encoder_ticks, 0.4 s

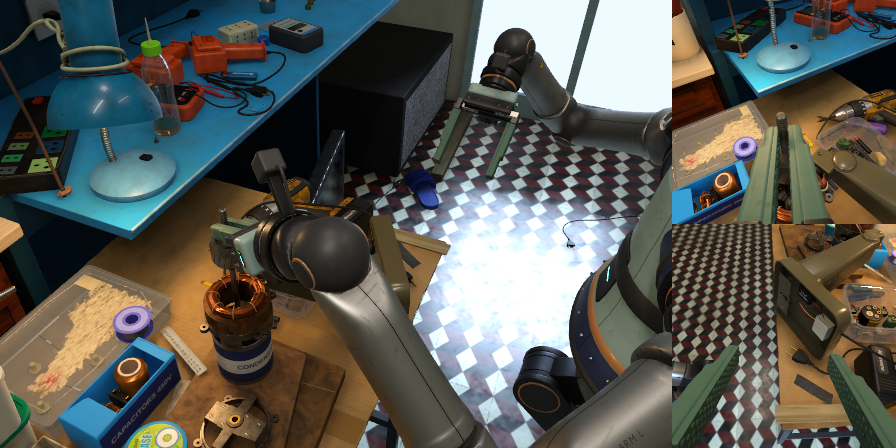R joints 56 40 -26 116 -79 85 -19, 399 -74 195, 9 81 -58, 99 -10 1, 80. L joints 70 58 -28 89 -98 71 -6, 595 330 291, 79 -41 -45, -46 -89 1, 7. Torso joints 133. Camera 255 772 741, 32 -71 -63, -91 -41 0
2683,2504,1757,3369,1152,3017,1828,80,2845,2703,1732,3064,936,2859,1981,7,133

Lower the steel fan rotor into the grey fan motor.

2683,2504,1757,3370,1152,3017,1828,80,2789,2722,1740,3091,941,2819,1979,0,134
